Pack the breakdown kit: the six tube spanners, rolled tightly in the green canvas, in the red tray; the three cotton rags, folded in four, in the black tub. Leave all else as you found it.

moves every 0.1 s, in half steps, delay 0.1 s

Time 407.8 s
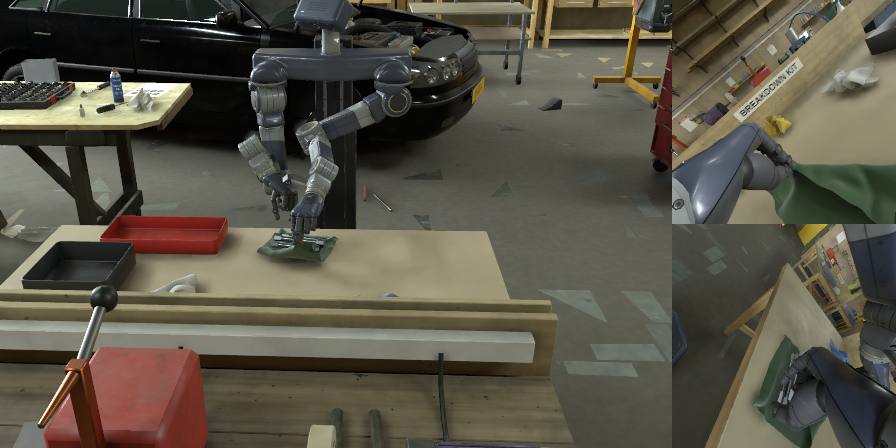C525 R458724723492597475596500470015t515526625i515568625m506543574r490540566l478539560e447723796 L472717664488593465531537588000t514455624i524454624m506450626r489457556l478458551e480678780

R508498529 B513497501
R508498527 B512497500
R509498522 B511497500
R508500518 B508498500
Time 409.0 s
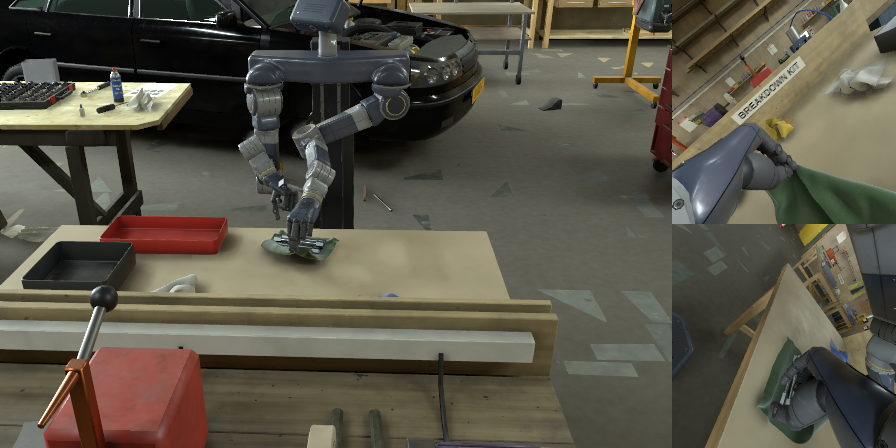C525 R459723723492597475596500471015t515526625i515568625m506543574r490540566l478539560e442722797 L470717657488593465531537588000t514455624i524454624m506450626r489457556l478458551e478678773

hold
hold
Lt502489496i498504498m500507496
Lt501499499i500496501m500499498r500501503l501501502
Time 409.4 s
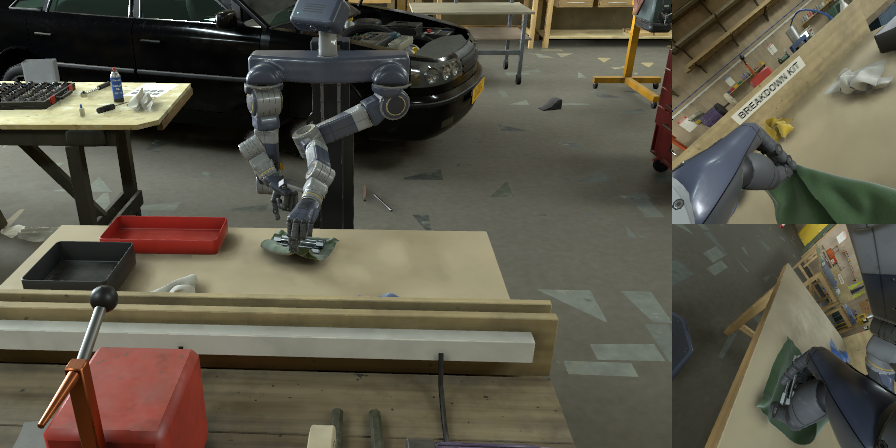C525 R459723723492597475596500471015t515526625i515568625m506543574r490540566l478539560e442722797 L470717657488593465531537588000t514455624i524454624m506450626r489457556l478458551e478678773

Lt501512500i501486502m500488499r500501504l501501503
Lt500519501i501481502m500486499r500502508l501502505
Lt500520500i501483500m500485499r500501504l500501503
Lt500510500i499489499m500492500
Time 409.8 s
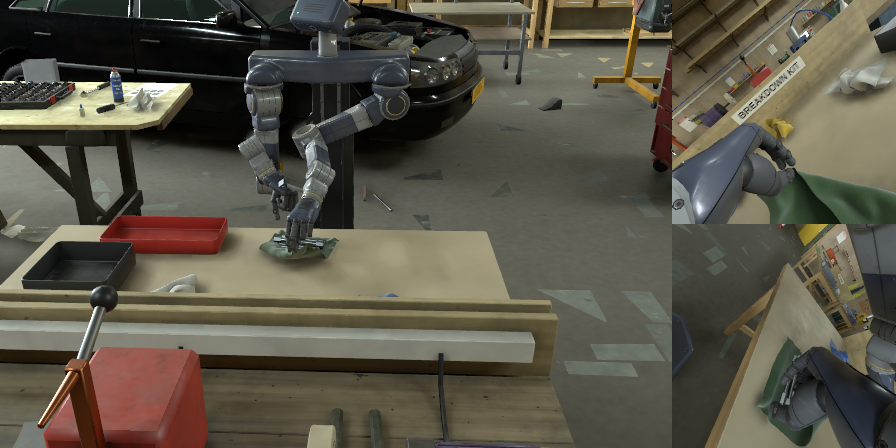C525 R459723723492597475596500471015t515526625i515568625m506543574r490540566l478539560e442722797 L470717657488593465531537588015t515469625i525439626m507437625r490459562l479460555e478678773

Lr500500502l500500502
hold
Lt500499500
Lr500500502l500500502
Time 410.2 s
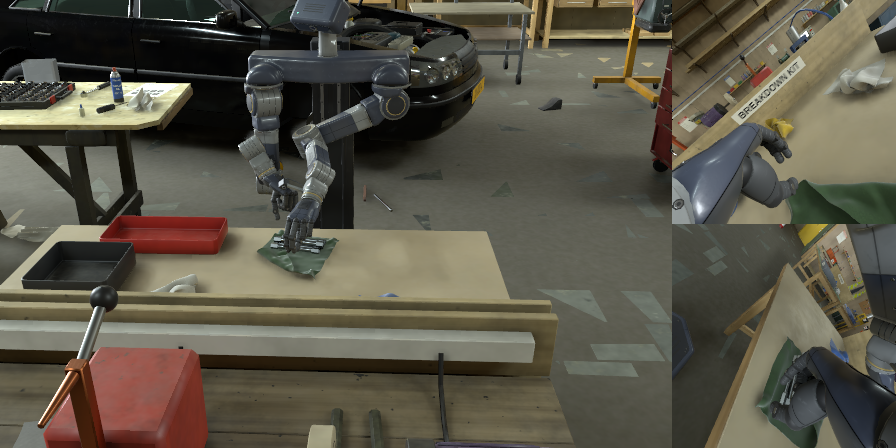C525 R459723723492597475596500471015t515526625i515568625m506543574r490540566l478539560e442722797 L470717657488593465531537588028t515475624i524432625m506432625r490459564l478460558e478678773

hold
hold
Ll501501501
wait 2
L505484507e503506503
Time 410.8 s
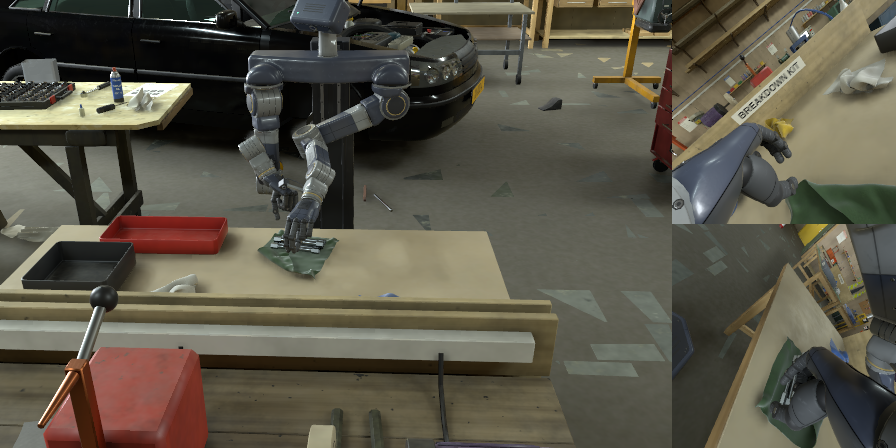C525 R459723723492597475596500471015t515526625i515568625m506543574r490540566l478539560e442722797 L470717657488593465531537588027t515474624i524432625m506432625r490459566l479461560e478678773

L505468513e505512507
L506456520503500500500e507518510
L512450525e510524509
L517450529e513528509
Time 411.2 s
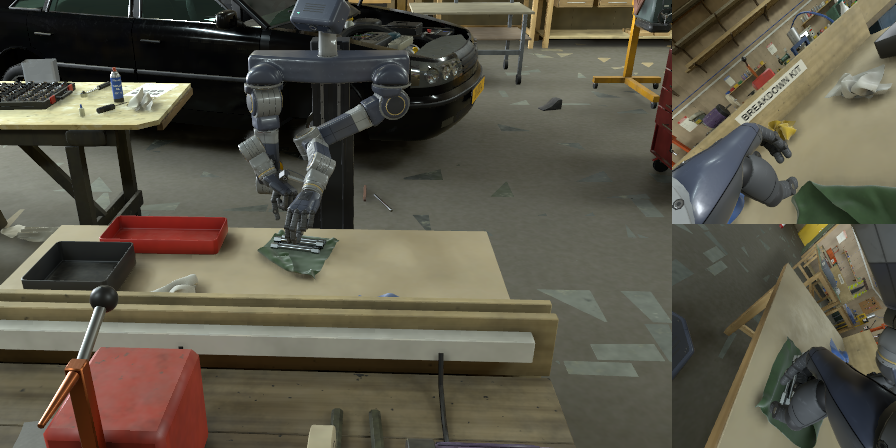C525 R459723723492597475596500471015t515526625i515568625m506543574r490540566l478539560e442722797 L471708660488593466531536588027t515474624i524432625m506432625r490459566l479461560e480681776

L517454532e516532509
L520456532e516530506
L520462529e514524505
L514470524e507510504
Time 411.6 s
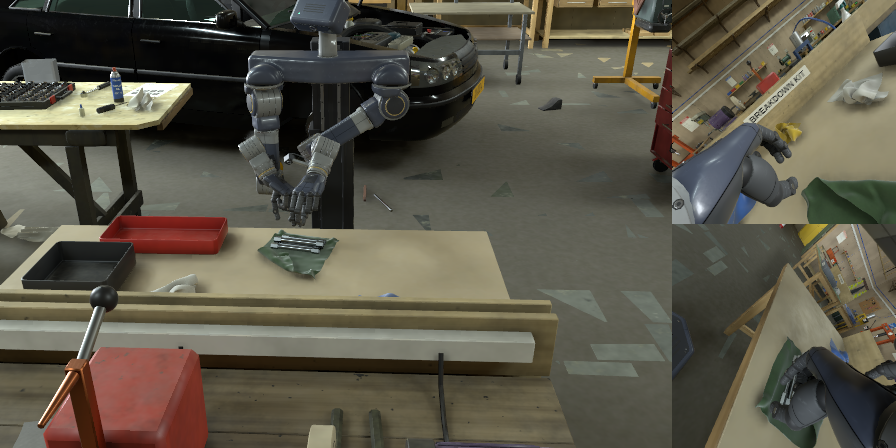C525 R459723723492597475596500471015t515526625i515568625m506543574r490540566l478539560e442722797 L475699667488593466531536588027t515474624i524432625m506432625r490459566l479461560e483688778

L509480517
L506490508
hold
hold
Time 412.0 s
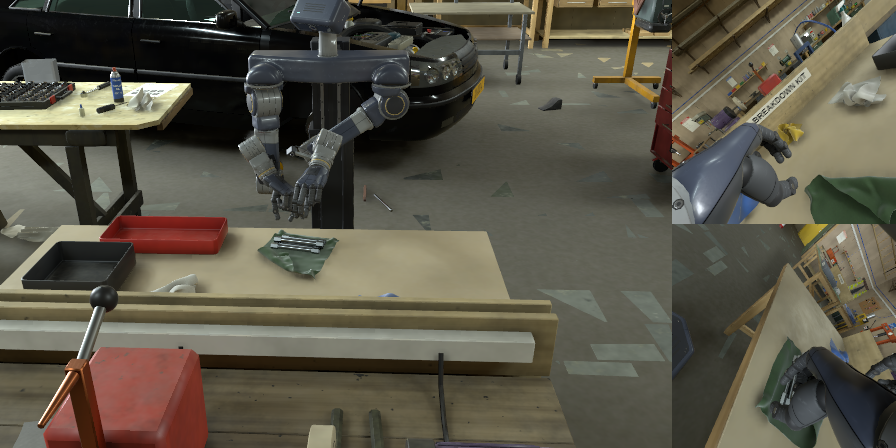C525 R459723723492597475596500471015t515526625i515568625m506543574r490540566l478539560e442722797 L476696669488593466531536588027t515474624i524432625m506432625r490459566l479461560e483688778

hold
L524496503504508498500
L550492505507514495500e492482468
L557492506507516495500e469440472
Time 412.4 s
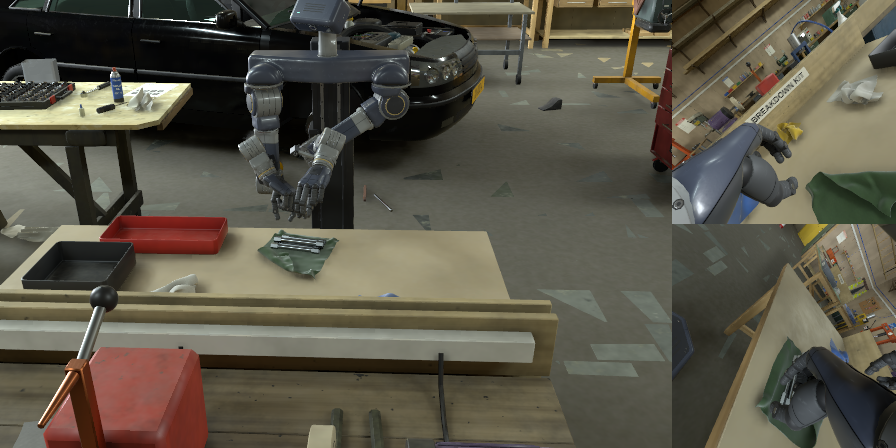C525 R459724723492597475596500471015t515526625i515568625m506543574r490540566l478539560e442722797 L481696669488594469536533587027t515474624i524432625m506432625r490459566l479461560e483686775

L534496507504510498500e470440486
L512498505
hold
hold
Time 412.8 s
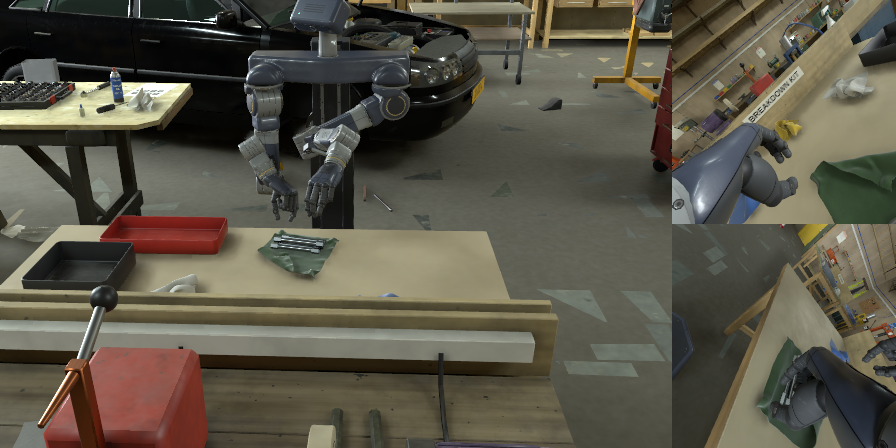C525 R459723723492597475596500471015t515526625i515568625m506543574r490540566l478539560e442723797 L485695670488595472540531586027t515474624i524432625m506432625r490459566l479461560e479679773

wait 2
L502500504
L502506507
L502512510500502497500e507516507
L502518513e513526509
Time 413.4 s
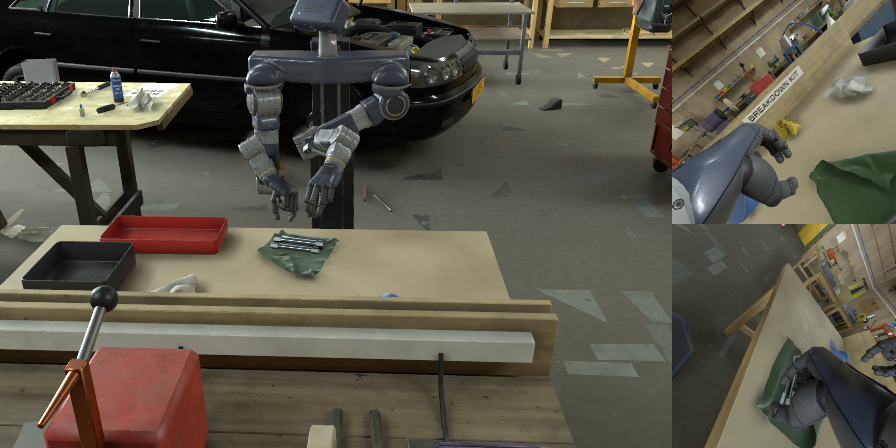C525 R459723723492597475596500471015t515526625i515568625m506543574r490540566l478539560e442722797 L485697671489595472541530586027t515474624i524432625m506432625r490459566l479461560e479680775

L502524515500500494500e516534515
L504528520500500494500e521540519
L504530522500502494500e526546522
L505534524498504493500e532550524
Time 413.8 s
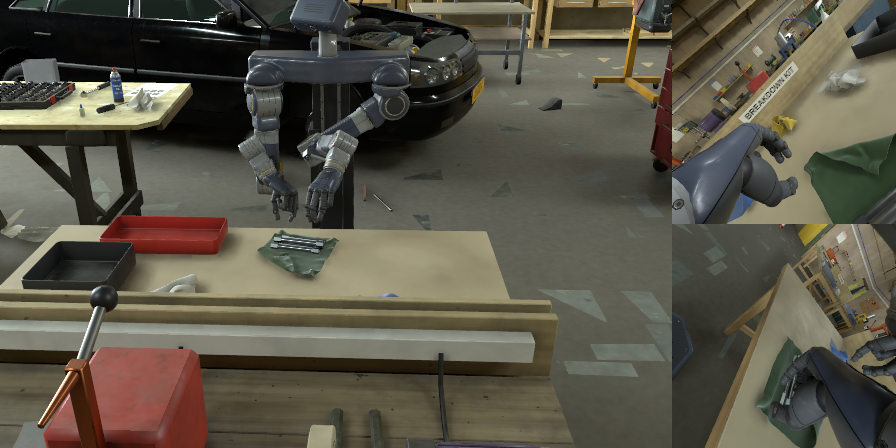C525 R459723723492597475596500471015t515526625i515568625m506543574r490540566l478539560e442722797 L486703675492596472543529586027t515474624i524432625m506432625r490459566l479461560e484689779

L508536527497504492500e539554528
L510536528497504492500e546558529
L511534529495504490500e555560529
L513532531494506492500e563560529
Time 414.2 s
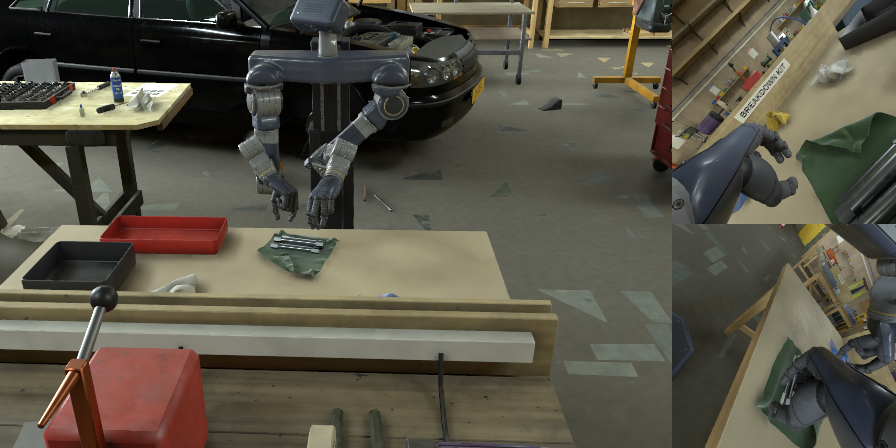C525 R459724723492597475596500471015t515526625i515568625m506543574r490540566l478539560e442723797 L488711680498595469547528584027t515474624i524432625m506432625r490459566l479461560e494702785

L513530531494508492500e572556525
L515528531493508490500e580554522
L517522529493510490500e587550518
L515518528493512490500e591546511
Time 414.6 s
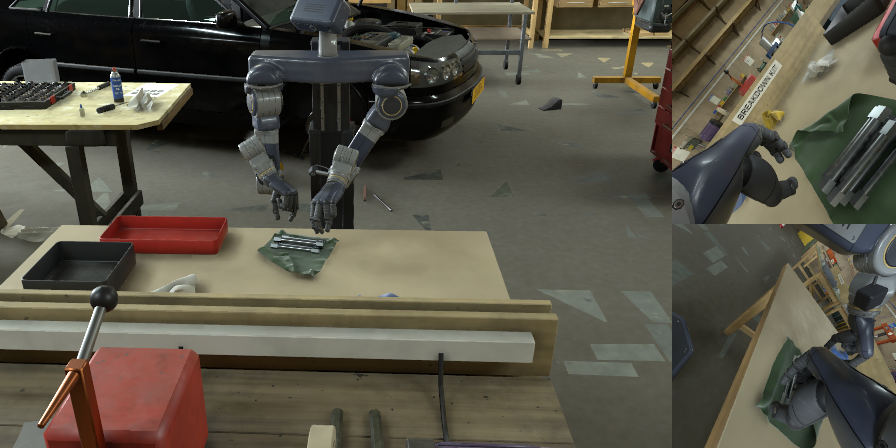C525 R459723723492597475596500471015t515526625i515568625m506543574r490540566l478539560e442722797 L491717686503593464554529579027t515474624i524432625m506432625r490459566l479461560e512714791

L515514528490512491500e597540507
L514510526490514491500e600534500
L512504525491516492500e602524493
L509502525491516492500e601516487
